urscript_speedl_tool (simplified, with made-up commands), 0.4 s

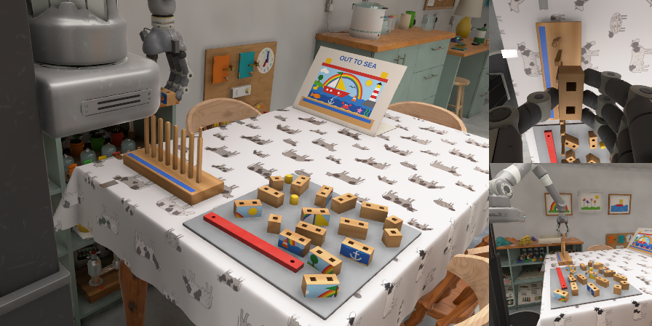R -194 365 1206, 3 100 3, 74 -4 67, 25, tips 0 -25 175, 30 22 178, 0 23 178, -30 24 178. Base. Camera 612, 3 43 90, 100 -8 0

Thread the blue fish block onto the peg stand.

speedl(in_tool([0.097, -0.056, 0.002, -0.01, -0.01, -0.16]), a=5)
rq_move(239)
set_thumb([0.000, 0.000, 0.000])
set_index([0.000, 0.000, 0.000])
set_middle([0.000, 0.000, 0.000])
set_ring([0.000, 0.000, 0.000])
set_base([0.000, 0.000, 0.000])
